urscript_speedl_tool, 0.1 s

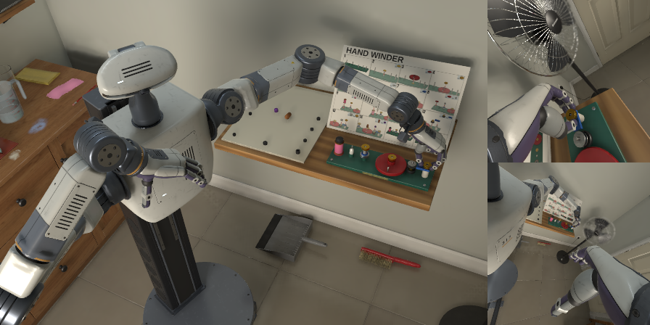R -218 729 678, -1 100 0, 83 0 56, 96, tips 15 -12 123, 21 106 124, 4 106 125, -13 107 122, -28 104 102. L 482 1120 1083, 0 100 1, -93 -1 36, 18, tips 14 -30 124, 25 -63 126, 6 -63 125, -10 -40 59, -21 -40 53. Base. Camera 1186, -6 70 71, 100 9 0

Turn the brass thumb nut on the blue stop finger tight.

speedl(in_tool([0.000, 0.000, 0.000, 0.00, 0.00, 0.00]), a=5) # right
rq_move(0) # right
set_thumb([0.000, 0.000, 0.000]) # right
set_index([0.000, 0.000, 0.000]) # right
set_middle([0.000, 0.000, 0.000]) # right
set_ring([0.000, 0.000, 0.000]) # right
set_little([0.000, 0.000, 0.000]) # right
speedl(in_tool([0.003, 0.001, 0.000, 0.02, -0.02, 1.24]), a=5) # left
rq_move(247) # left
set_thumb([0.000, 0.000, 0.000]) # left
set_index([0.000, 0.000, 0.000]) # left
set_middle([0.000, 0.000, 0.000]) # left
set_ring([0.000, 0.000, 0.000]) # left
set_little([0.000, 0.000, 0.000]) # left
set_base([0.000, 0.000, 0.00])
